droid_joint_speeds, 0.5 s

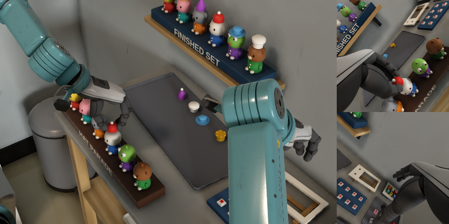R joints 95 54 -59 108 65 -91 46, 570 -274 250, 0 0 -100, 100 0 0, 96, tips 15 -12 123, 21 106 124, 4 106 125. L joints 107 45 -101 136 50 -76 83, 450 115 115, 0 0 -100, -97 26 0, 17, tips 15 -31 124, 24 -62 125, 6 -64 125. Torso joints 216. Base. Camera 120 -591 832, 43 61 -66, 82 -57 0

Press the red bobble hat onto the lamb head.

[0.00, 0.00, 0.00, -0.01, 0.00, 0.00, 0.00, 0.00, 0.000, 0.000, 0.000, 0.000, 0.000, 0.000, 0.000, 0.000, 0.000, -0.05, 0.00, -0.02, -0.01, -0.06, 0.02, 0.01, 0.98, 0.002, -0.002, 0.000, 0.000, 0.000, 0.000, 0.000, 0.000, 0.000, 0.000, 0.000, 0.000, 0.000]
